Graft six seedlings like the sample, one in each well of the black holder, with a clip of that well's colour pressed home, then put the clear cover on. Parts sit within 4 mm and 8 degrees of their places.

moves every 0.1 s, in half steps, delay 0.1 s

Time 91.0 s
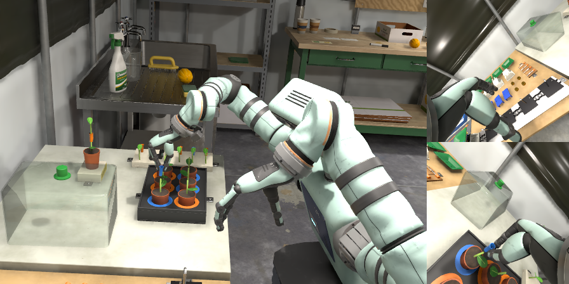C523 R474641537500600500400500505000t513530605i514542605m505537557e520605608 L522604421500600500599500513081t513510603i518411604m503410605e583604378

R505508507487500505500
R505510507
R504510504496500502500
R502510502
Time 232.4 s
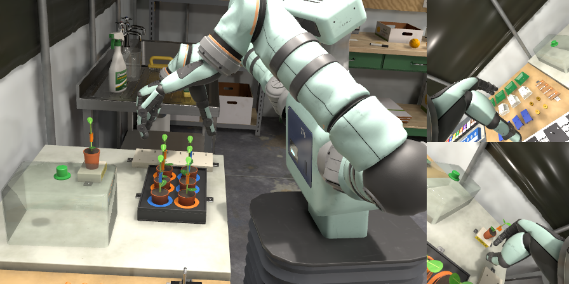C523 R462618573495600501400495506009t512524604i513554605m506536562e532575633 L492565421501600500599499512081t513510603i518411604m503410605e564559380

hold
hold
hold
hold
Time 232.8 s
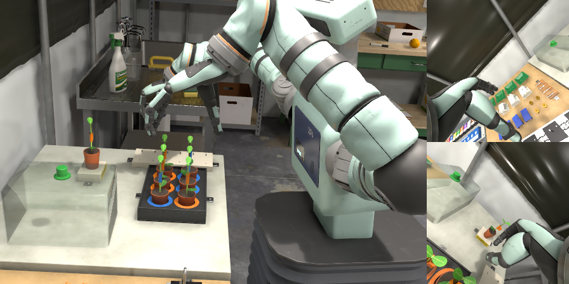C523 R463618572495600501400495506009t512524604i513554605m506536562e531576633 L493565421501600500599499512081t513510603i518411604m503410605e563559380

hold
hold
hold
Rt500499500i500502500m500500501
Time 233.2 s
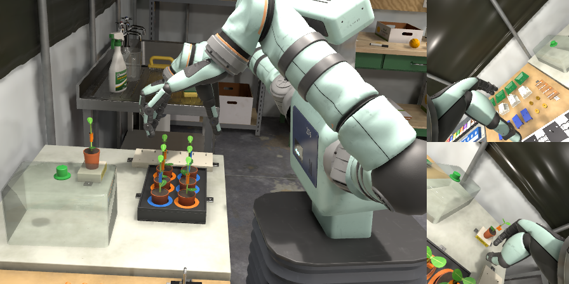C523 R464618572494600501400494506009t512524604i513554605m506536562e532576633 L493565421500600500599500512081t513510603i518411604m503410605e563559380

Rt500491502i500511502m499501511
Rt500479502i501521502m498514532
Rt500471499i503528499m497534540
Rt501474497i503524497m498547530
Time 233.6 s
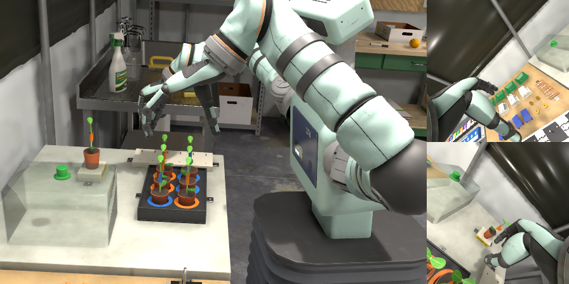C523 R463618572495600501400495506023t512516606i513565607m505537575e532576633 L493565421501600500599499512081t513510603i518411604m503410605e563559380

Ri504515497m500541513
Rm501524502
Rt500497499m501511499
hold
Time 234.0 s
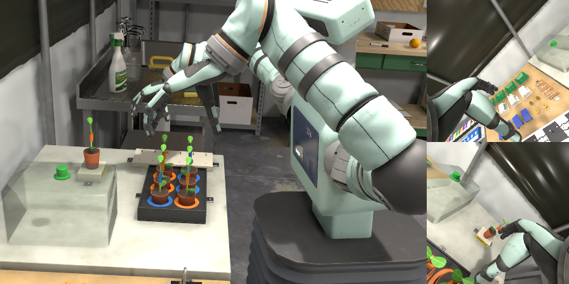C523 R463618572494600501400494506081t513491604i517589604m503585606e532576633 L493565421500600500599500512081t513510603i518411604m503410605e563559380

Rt500502500m500499500
R497486492t500510501i500494501m500493500
R486472477t500515501i500489501m500487500
R469474453500504500500t499515501i500488501m500488500
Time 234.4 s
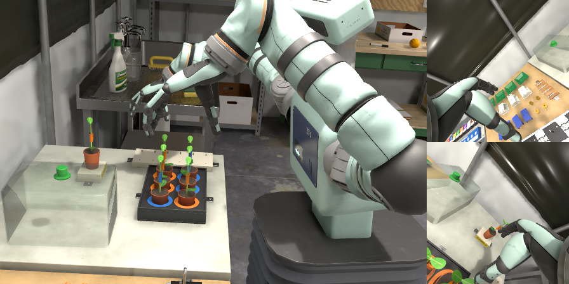C523 R463617572494600501400494506081t513493604i517588605m504587605e530576633 L493565421500600500599500512081t513510603i518411604m503410605e563559380

R449486429500510498500t499513500m500488500
R438496415500514498500t500506500i501492499m500493500
R437502411498514498500t500504500i501491499m500495500
R441504412498512500500i500497500m500496500
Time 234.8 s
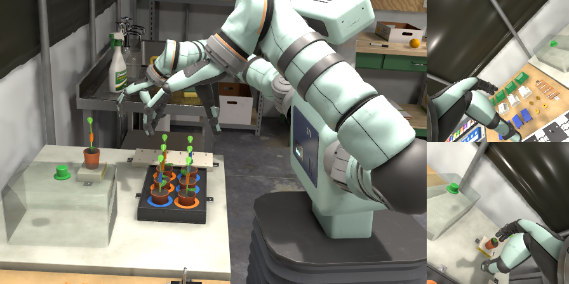C523 R452614558496600501401496513052t512509605i517575606m504572605e511582621 L493565421500600500599500512081t513510603i518411604m503410605e563559380

R442504414500512500500t500501500m499500500
R440504414500512500500t500503500i500499500m500499500
R438504413498510500500t500501500i500497500m500498500
R438506413498510500500t500502500i500499500m500498500
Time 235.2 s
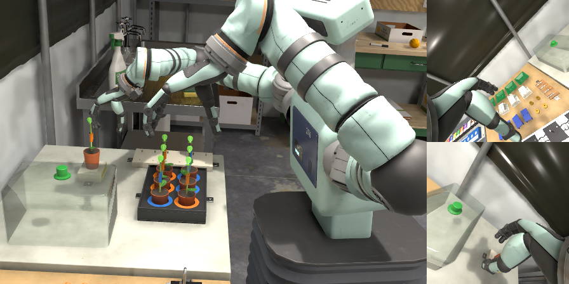C523 R438615538499600501402498522047t513511605i518571606m503570605e494584600 L493565421500600500599500512081t513510603i518411604m503410605e563559380

R438508415498512500500t500502500i500499500m500498500
R440508420498512502500t500499500i500499500
R445510424498512502500
R460514442500508502500
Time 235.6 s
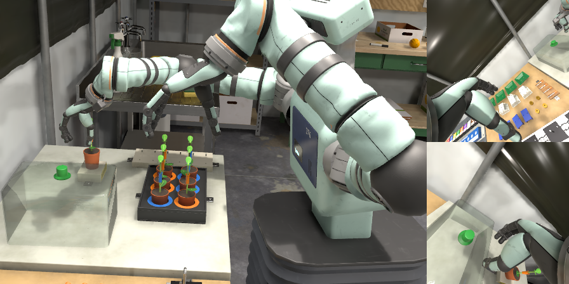C523 R424617519500600500405500530043t513512605i518569605m503568605e486585575 L493565420500600500599500512081t513510603i518411604m503410605e563559380

R477520468500504502500
R489516489
R496506500
hold
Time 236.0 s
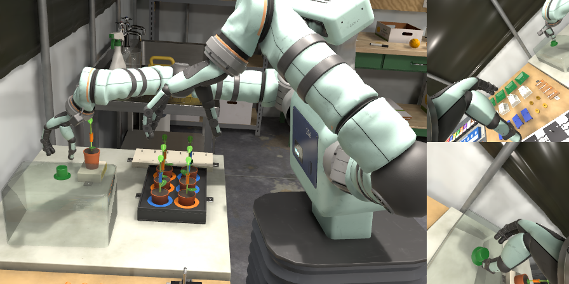C523 R418621510501600501406500534044t513511605i518568605m503568605e485587561 L493565420500600500599500512081t513510603i518411604m503410605e563559380

hold
hold
hold
hold
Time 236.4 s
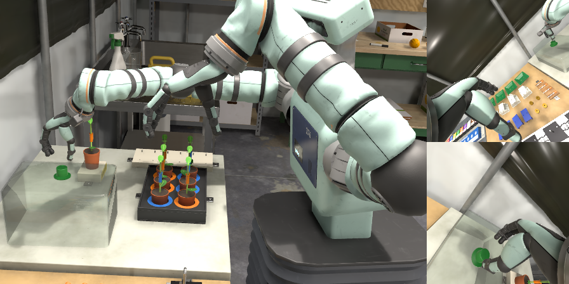C523 R417621510500600501406500534044t513511605i518568605m503568605e485587561 L493565420500600500599500512081t513510603i518411604m503410605e563559380

hold
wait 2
R504496504
R503496506
hold
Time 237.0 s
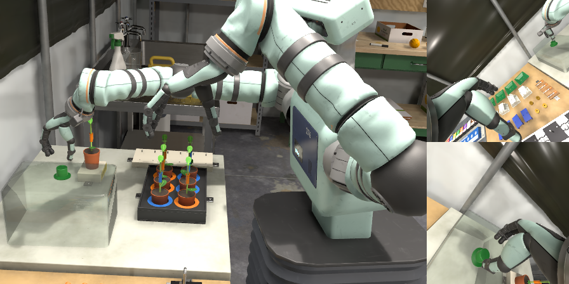C523 R417621510500600500406500534044t513511605i518568605m503568605e485587562 L493565420500600500599500512081t513510603i518411604m503410605e563559380

hold
R502500502
R504512502
R504524502
